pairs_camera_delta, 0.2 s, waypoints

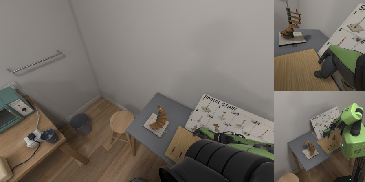R 410 324 757, -32 70 64, -10 -70 71, 17, tips 15 24 125, 15 69 126, 7 43 74, -10 40 66. Base. Head -29 46. Camera 818, 0 -70 -72

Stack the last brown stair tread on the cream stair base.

position x=+67 y=+43 z=-57 rotation rx=+1.0 ry=-7.5 rz=-8.3 grip=-1 thumb thumb_x=+0 thumb_y=+0 thumb_z=+0 index index_x=+0 index_y=+0 index_z=+0 middle middle_x=+0 middle_y=+0 middle_z=+0 ring ring_x=+0 ring_y=+0 ring_z=+0 | base forward=+0 left=+0 turn_left=+0.0 | head pan=+0.5 tilt=+0.1
